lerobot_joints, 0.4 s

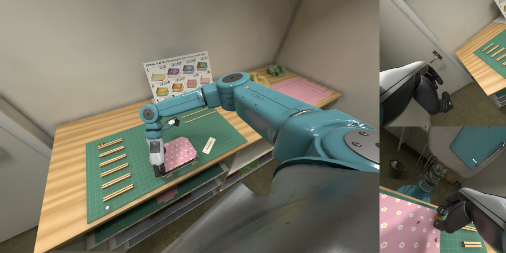R joints 82 30 -101 85 118 -74 -100, 392 -111 60, 0 1 -100, -83 55 1, 21, tips 15 29 124, 24 64 126, 6 64 125. L joints 77 94 -31 121 95 -91 29, 362 417 408, 0 0 -100, -100 0 0, 13, tips 17 -27 107, 17 -67 108, 6 -44 74. Torso joints 336. Base. Head -37 47. Camera 122 -48 571, 54 -41 -73, -60 -80 0
{"right_j1.pos": 82.4, "right_j2.pos": 29.9, "right_j3.pos": -100.6, "right_j4.pos": 85.1, "right_j5.pos": 118.4, "right_j6.pos": -74.4, "right_j7.pos": -100.4, "right_grip.pos": 22, "right_thumb_x.pos": 14.6, "right_thumb_y.pos": 28.7, "right_thumb_z.pos": 124.3, "right_index_x.pos": 23.7, "right_index_y.pos": 64.4, "right_index_z.pos": 125.8, "right_middle_x.pos": 6.2, "right_middle_y.pos": 64.3, "right_middle_z.pos": 125.4, "left_j1.pos": 77.2, "left_j2.pos": 94.4, "left_j3.pos": -30.8, "left_j4.pos": 121.4, "left_j5.pos": 95.0, "left_j6.pos": -91.2, "left_j7.pos": 29.2, "left_grip.pos": 14, "left_thumb_x.pos": 17.1, "left_thumb_y.pos": -26.9, "left_thumb_z.pos": 106.9, "left_index_x.pos": 17.3, "left_index_y.pos": -66.8, "left_index_z.pos": 108.0, "left_middle_x.pos": 6.3, "left_middle_y.pos": -43.5, "left_middle_z.pos": 74.0, "t1.pos": 336.0, "forward.pos": 0.0, "left.pos": 0.0, "turn_left.pos": 0.0, "pan.pos": -36.9, "tilt.pos": 47.1}

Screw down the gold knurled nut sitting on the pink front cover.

{"right_j1.pos": 85.1, "right_j2.pos": 14.4, "right_j3.pos": -104.9, "right_j4.pos": 76.9, "right_j5.pos": 109.5, "right_j6.pos": -97.0, "right_j7.pos": -135.8, "right_grip.pos": 22, "right_thumb_x.pos": 14.7, "right_thumb_y.pos": 28.5, "right_thumb_z.pos": 124.3, "right_index_x.pos": 23.7, "right_index_y.pos": 64.3, "right_index_z.pos": 125.8, "right_middle_x.pos": 6.2, "right_middle_y.pos": 63.9, "right_middle_z.pos": 125.4, "left_j1.pos": 77.3, "left_j2.pos": 94.4, "left_j3.pos": -30.7, "left_j4.pos": 121.4, "left_j5.pos": 95.1, "left_j6.pos": -91.3, "left_j7.pos": 29.2, "left_grip.pos": 14, "left_thumb_x.pos": 17.0, "left_thumb_y.pos": -27.0, "left_thumb_z.pos": 106.9, "left_index_x.pos": 18.2, "left_index_y.pos": -66.5, "left_index_z.pos": 108.0, "left_middle_x.pos": 6.3, "left_middle_y.pos": -43.6, "left_middle_z.pos": 74.2, "t1.pos": 335.4, "forward.pos": 0.1, "left.pos": 0.1, "turn_left.pos": 0.0, "pan.pos": -36.9, "tilt.pos": 47.1}
